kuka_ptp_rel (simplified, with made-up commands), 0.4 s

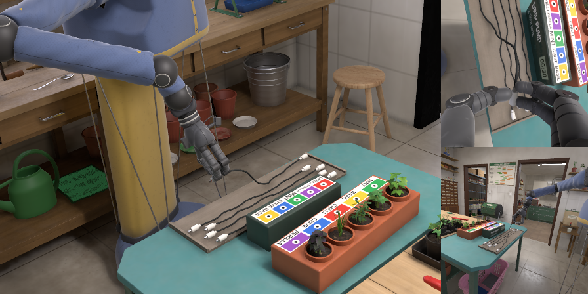R joints 79 86 -100 125 -51 -23 150, 597 -508 914, 39 6 -92, 81 -50 31, 5, tips 0 -16 159, 15 10 160, -15 13 160. Torso joints 792. Base. Camera 1500 -1844 1878, -49 73 -47, 85 52 -7

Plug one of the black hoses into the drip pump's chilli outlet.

PTP_REL {A1 -6.43, A2 0.03, A3 -4.40, A4 2.70, A5 30.95, A6 -9.25, A7 0.18}
GRIP(0.0)
SET_torso({t1 2.4})
